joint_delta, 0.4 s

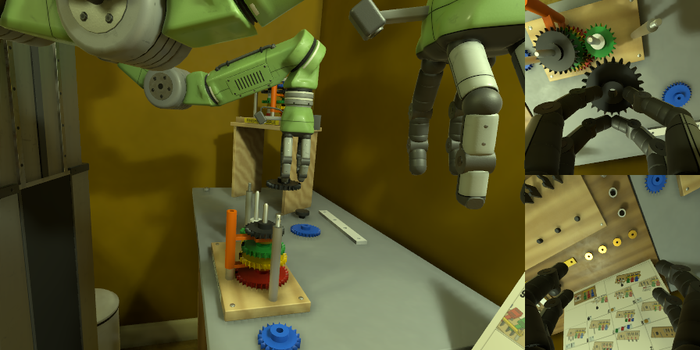R joints 15 -19 87 52 67 -156 -26, 486 -305 298, 9 -2 -100, 21 98 0, 100, tips 18 -58 146, 18 58 146, -18 58 146, -18 -58 146. L joints -16 -41 83 69 57 -144 -18, 396 107 205, 0 0 -100, 1 100 0, 21, tips 19 18 146, 18 -19 146, -18 -7 142, -18 5 142. Torso joints 825. Base. Camera 320 -546 335, 2 98 -20, 100 0 5

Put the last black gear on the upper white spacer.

R500502497501498502499501t500500500i500500501m500500501r500500501 L414366530611475518568486t500486495i500520493m500507497r500493497 B500500500
